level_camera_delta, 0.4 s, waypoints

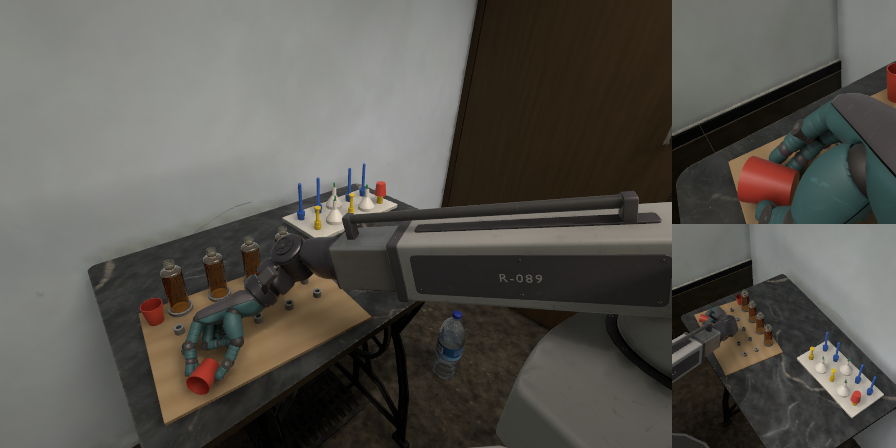R -205 467 363, -11 66 -74, -99 0 15, 29, tips 15 24 122, 24 69 123, 6 66 123, -8 30 72, -17 31 64. Base. Camera 499, 1 48 88, 100 -1 0

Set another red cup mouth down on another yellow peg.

R520454544513505493485t500506498i500498500m500497499r500500499l500500501 B500500500
